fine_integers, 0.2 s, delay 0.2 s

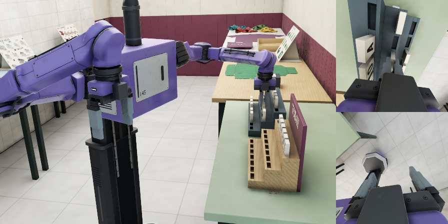R 328 -408 330, 0 0 -100, 0 -100 0, 94. L 366 526 118, 0 1 -100, -92 -39 -1, 11. Base. Camera 908 -959 648, -56 75 -34, 81 58 -4
32760,-40786,33012,-31415,1,-8,9400,36587,52589,11757,-26147,17294,-3,1080,0,0,0

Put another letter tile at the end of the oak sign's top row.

32758,-40780,33015,-31416,1,-8,9400,36974,51988,15441,-26147,17291,-4,0,2,-5,-1
